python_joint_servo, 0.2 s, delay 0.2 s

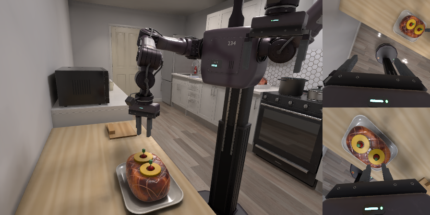R joints 97 15 -113 74 -71 12 126, 552 -78 204, 0 0 -100, 39 -92 0, 31. L joints -16 140 33 110 -78 47 138, 426 283 478, 0 0 -100, 0 -100 0, 110. Torso joints 844. Base. Camera 965 433 490, -68 -69 -27, -72 69 3
right.servo_j([1.693, 0.261, -1.969, 1.291, -1.246, 0.208, 2.206])
right.gripper.move(0.031)
left.servo_j([-0.271, 2.438, 0.576, 1.924, -1.354, 0.816, 2.400])
left.gripper.move(0.110)
torso.move(0.844)
base.move(0.000, 0.000, 0.000)

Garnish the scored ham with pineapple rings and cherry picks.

right.servo_j([1.728, 0.257, -1.983, 1.302, -1.252, 0.240, 2.217])
left.servo_j([-0.269, 2.442, 0.576, 1.919, -1.357, 0.821, 2.396])
torso.move(0.842)
